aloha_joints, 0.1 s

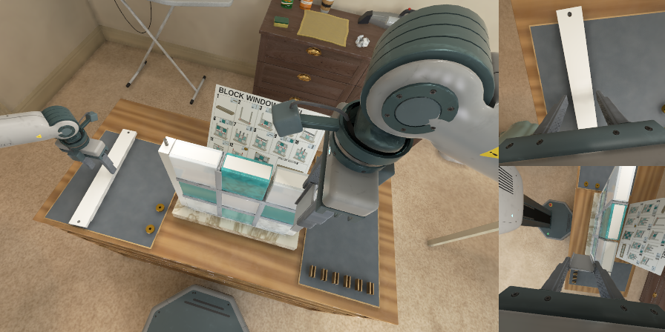R joints 129 37 -88 115 -50 99 -10, 426 -152 513, -1 0 -100, 100 2 -1, 56. L joints 91 69 -115 101 -95 66 -143, 531 496 63, 0 1 -100, 8 -100 -1, 69. Torso joints 795. Base. Camera 256 -59 878, 49 5 -87, 27 -96 10
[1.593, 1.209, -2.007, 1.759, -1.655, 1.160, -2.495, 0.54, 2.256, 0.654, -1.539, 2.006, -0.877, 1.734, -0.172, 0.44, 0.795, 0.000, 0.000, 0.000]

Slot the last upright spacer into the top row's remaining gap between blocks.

[1.591, 1.207, -2.007, 1.757, -1.654, 1.158, -2.495, 0.54, 2.227, 0.535, -1.553, 1.833, -0.923, 1.747, -0.227, 0.36, 0.795, 0.000, 0.000, 0.000]
